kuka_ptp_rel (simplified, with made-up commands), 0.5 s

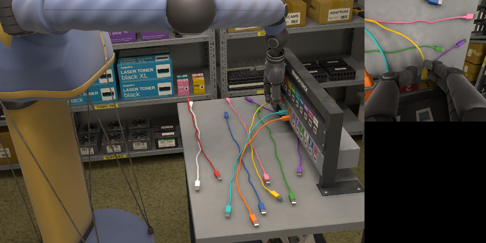R joints 95 16 -106 89 -62 11 59, 795 102 82, -4 25 -97, -25 93 25, 3, tips 0 -16 176, 15 3 177, -15 16 178. Torso joints 778. Base. Camera 881 -1336 802, -25 83 -49, 96 25 -7

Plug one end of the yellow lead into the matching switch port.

PTP_REL {A1 0.02, A2 0.05, A3 0.02, A4 0.11, A5 0.01, A6 -0.05, A7 0.05}
GRIP(24.2)
SET_thumb({thumb_x 0.0, thumb_y -20.9, thumb_z 6.7})
SET_index({index_x 0.0, index_y 29.9, index_z 5.6})
SET_middle({middle_x 0.0, middle_y 20.3, middle_z 4.6})
SET_base({forward -0.3, left -0.1, turn_left -0.03})
